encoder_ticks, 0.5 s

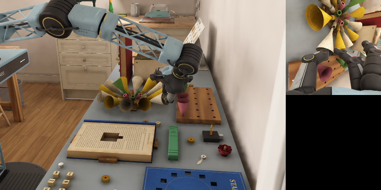R joints 27 73 32 45 7 91 -111, 874 -72 913, -25 66 -71, -6 72 69, 0, tips 0 -13 175, 30 95 176, 0 8 177, -30 95 176. Torso joints 488. Base. Camera 831 -1224 1379, -4 92 -38, 100 4 0
2359,2873,2411,2562,2129,3083,791,0,0,-13,175,30,95,176,0,8,177,-30,95,176,488,0,0,2048

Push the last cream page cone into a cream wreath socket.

2358,2876,2414,2566,2134,3086,795,0,0,-7,173,30,95,176,0,-2,173,-30,95,176,488,0,0,2048
